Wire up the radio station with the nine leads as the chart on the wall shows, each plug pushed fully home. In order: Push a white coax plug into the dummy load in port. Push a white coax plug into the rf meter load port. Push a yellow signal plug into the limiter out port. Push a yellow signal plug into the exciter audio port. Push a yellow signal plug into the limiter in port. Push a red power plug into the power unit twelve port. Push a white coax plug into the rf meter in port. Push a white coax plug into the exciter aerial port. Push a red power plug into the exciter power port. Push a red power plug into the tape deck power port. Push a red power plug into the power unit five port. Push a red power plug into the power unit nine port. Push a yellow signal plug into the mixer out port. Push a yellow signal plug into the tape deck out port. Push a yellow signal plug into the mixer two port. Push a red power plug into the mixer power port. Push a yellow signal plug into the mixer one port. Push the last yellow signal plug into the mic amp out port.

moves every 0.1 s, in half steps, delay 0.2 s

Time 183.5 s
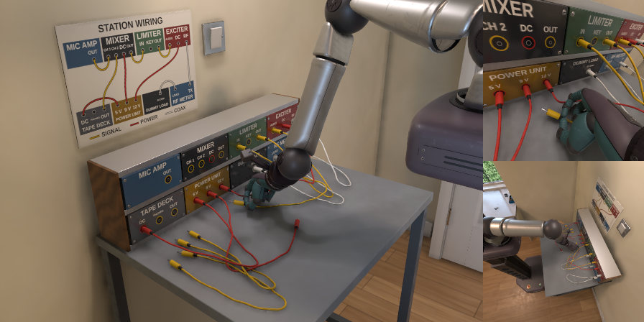C524 R500646501455590500500501600000t518539605i522554607m507545563r490542556l478541551e558523493

R500418497498542487500l500501500
R501416496496546486500t502513493i498489493e480426468
R500414497495546485500t503515491i496489493e488432471
R501416496495546485500t504517490i498487492
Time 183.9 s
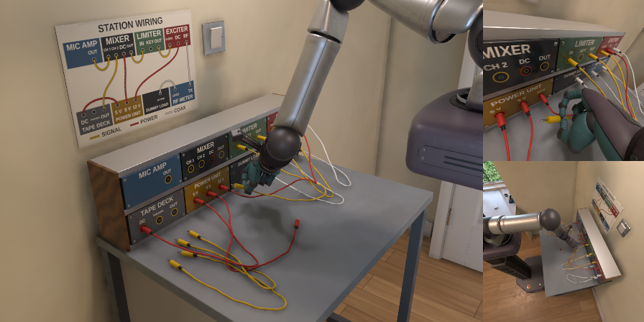C524 R500633501462592508523501597000t515539606i523553607m507545563r490543556l478542551e554510488

R500420497495546485500t505518488i501483488
R500428497495548485500t506520486i503481486
R499440502495546485500
R494464510493542486500
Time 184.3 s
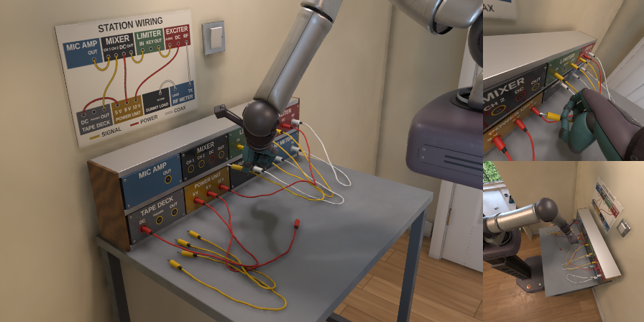C524 R501621501471595513545501589000t514540606i519552607m507545563r490543556l478542551e553501484

R486488520493534489500t506519488i504483488
R479510527495522493500t506517489i503484489
R475522529t505513493i502488493m500500499r500501499l500500499
R482520521t505510495i502491495
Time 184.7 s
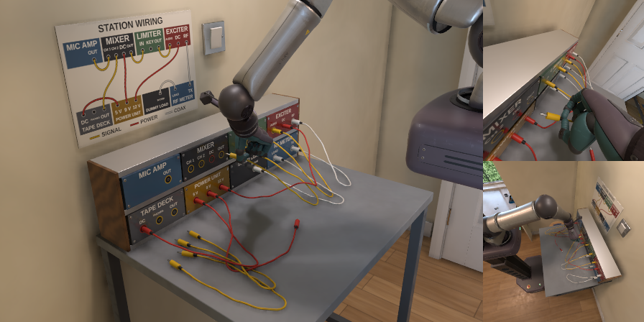C524 R498618504481597515563500578000t514540606i519552608m507545562r490543556l478542551e551502483

R490512512
Rt505511494l501500500
hold
hold
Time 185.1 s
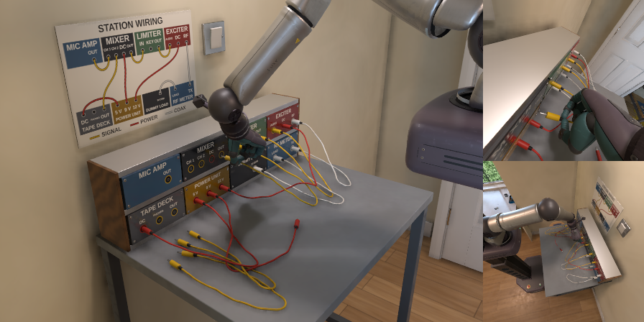C524 R496621506482597515564500577000t514539606i519552608m507545562r490544555l478542550e549506483

R503500500503508503500
R504504501506516505500
R503508503509524508500
R505510504512530508500
R503508503510530506500
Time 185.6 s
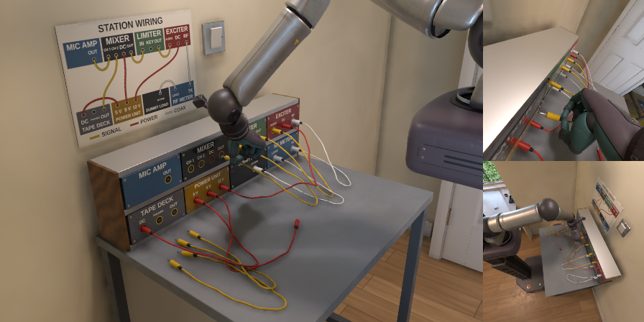C524 R496621507481597518567500574000t514539606i519552608m507545562r490544555l478542550e548508482

R503506503509524505500
R503504500505516504500
R504502501
hold
